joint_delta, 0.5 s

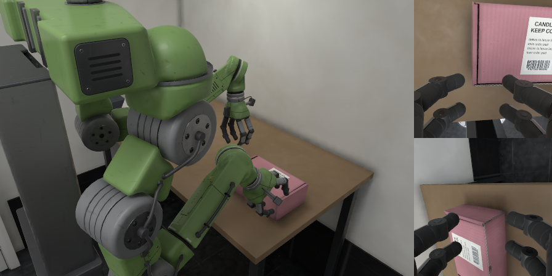R joints -14 -48 44 122 145 91 -12, 430 -145 935, 67 3 -74, -74 4 -67, 50, tips 18 -33 147, 18 33 147, -18 33 147, -18 -33 147. L joints -5 -5 78 44 121 156 -146, 526 127 970, 1 -12 -99, 4 -99 12, 40, tips 19 28 147, 18 -28 147, -18 -28 147, -18 27 147. Torso joints 710. Base. Camera -160 -624 1541, 52 70 -49, 81 -59 0

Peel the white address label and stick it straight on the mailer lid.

R499518471512498502500501t500500500i500500500m500499500r500500500 L503485554435536445537499t500500500i500500500m500500500r500500501 T504 B500500500
